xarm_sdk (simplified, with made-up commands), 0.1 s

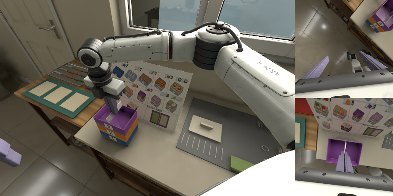R 525 -52 168, 5 -6 -100, -75 -66 0, 2. L 362 251 295, 0 0 -100, 0 -100 0, 128. Base. Head -24 44. Camera 145 -33 584, 66 -29 -70, -41 -91 0
right.set_servo_cartesian([524.6, -51.7, 168.2, -179.9, -4.5, -49.0])
right.set_gripper_position(11)
left.set_servo_cartesian([362.1, 250.9, 294.8, -180.0, 0.0, 0.0])
left.set_gripper_position(850)
base.move(0.0, 0.0, 0.0)
head.move(-24.0, 44.0)

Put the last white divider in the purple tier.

right.set_servo_cartesian([525.8, -52.4, 161.1, -180.1, -2.3, -48.7])
right.set_gripper_position(3)
left.set_servo_cartesian([362.3, 251.2, 294.6, -180.0, 0.0, 0.0])
base.move(0.1, 0.0, 0.0)
head.move(-23.8, 44.0)
